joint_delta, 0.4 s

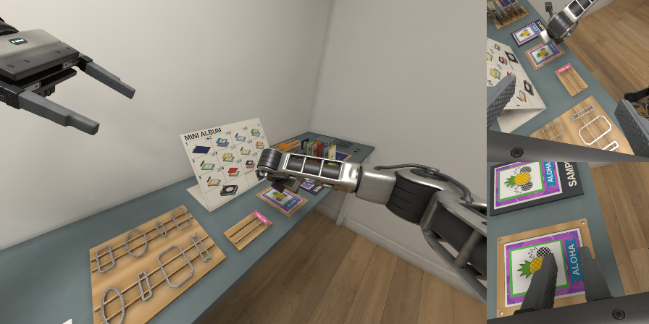R joints 82 29 -88 82 -137 99 105, 588 -242 889, 39 -54 -74, -81 -58 0, 26. L joints 95 52 -49 88 -55 91 -51, 440 178 1205, 13 -78 -61, -95 8 -31, 110. Torso joints 343. Base. Camera 131 -11 1246, 88 -10 -46, -12 -99 0

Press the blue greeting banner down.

R601474448559604559565564 L505502492499503497498500
